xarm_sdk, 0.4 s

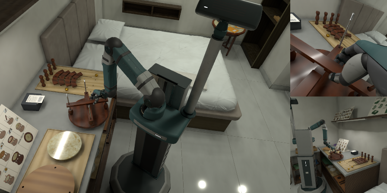R 28 -481 922, 29 -25 -92, -54 -84 5, 24, tips 15 26 124, 24 66 126, 7 65 125. Base. Camera 759 291 2048, -63 -31 -71, -53 84 11
arm.set_servo_cartesian([28.3, -481.2, 921.8, 176.8, -22.3, -31.6])
arm.set_gripper_position(214)
arm.move_thumb(14.8, 26.3, 124.3)
arm.move_index(23.8, 66.3, 125.7)
arm.move_middle(6.6, 64.8, 125.1)
base.move(0.0, 0.0, 0.0)

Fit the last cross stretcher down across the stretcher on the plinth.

arm.set_servo_cartesian([31.8, -480.7, 915.5, 176.7, -22.1, -31.2])
arm.set_gripper_position(77)
arm.move_thumb(13.8, 56.2, 113.3)
arm.move_index(22.0, 49.3, 120.8)
arm.move_middle(6.0, 54.7, 121.1)
